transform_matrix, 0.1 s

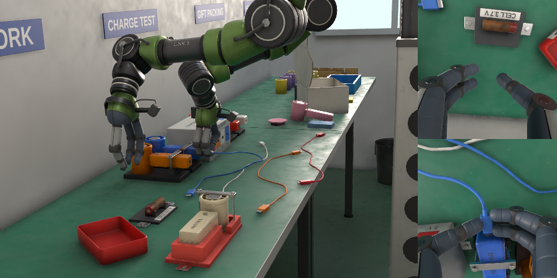R 424 -67 843, 2 -1 -100, 3 100 -1, 8, tips 0 -13 128, 12 11 130, -12 12 130. L 493 251 917, -1 -1 -100, 0 100 -1, 24, tips 0 21 146, 12 -20 146, -12 -21 147. Base. Camera -116 1325 1263, 35 -90 -24, -94 -35 -5
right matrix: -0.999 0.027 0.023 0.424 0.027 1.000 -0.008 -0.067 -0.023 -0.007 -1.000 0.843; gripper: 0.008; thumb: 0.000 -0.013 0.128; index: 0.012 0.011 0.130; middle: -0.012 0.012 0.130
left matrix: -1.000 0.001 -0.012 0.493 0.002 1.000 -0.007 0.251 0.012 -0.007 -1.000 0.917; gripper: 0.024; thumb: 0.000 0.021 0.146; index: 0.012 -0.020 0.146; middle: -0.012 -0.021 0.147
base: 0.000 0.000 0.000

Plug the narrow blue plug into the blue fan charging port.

right matrix: -0.999 0.028 0.030 0.437 0.028 1.000 -0.002 -0.066 -0.030 -0.001 -1.000 0.845; gripper: 0.000; thumb: 0.000 0.000 0.119; index: 0.012 0.000 0.124; middle: -0.012 0.000 0.122
left matrix: -1.000 0.001 -0.013 0.494 0.002 1.000 -0.006 0.251 0.013 -0.006 -1.000 0.916; gripper: 0.025; index: 0.012 -0.019 0.147; middle: -0.012 -0.020 0.147
